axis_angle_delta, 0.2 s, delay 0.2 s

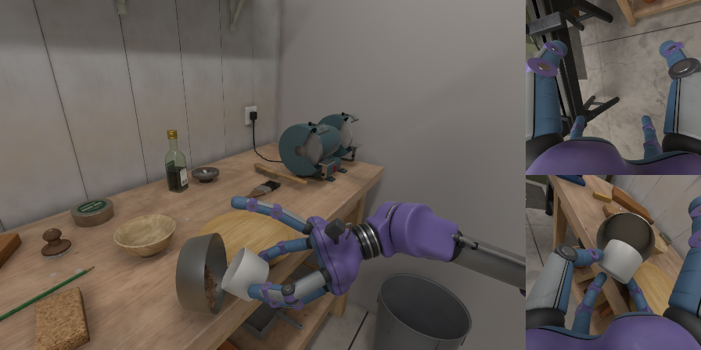R 632 -178 58, 91 24 -34, 18 -96 -21, 68, tips 0 -38 179, 140 0 161, -1 50 181, -32 0 179. L 466 413 332, 41 15 -90, 15 -98 -9, 195, tips 0 110 179, 110 0 179, 0 -110 179, -110 0 179. Camera 565 177 402, 16 -91 -38, -98 -18 1

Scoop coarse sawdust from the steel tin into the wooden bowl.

right position: -0.8 -0.2 -1.0; rotation: -0.02 1.00 0.01 16.5; gripper: 5.3; thumb: 0.0 1.4 -0.5; index: 0.0 0.0 0.0; middle: 0.1 -2.0 -0.6; ring: 0.0 0.0 -0.1
left position: 0.0 0.0 0.0
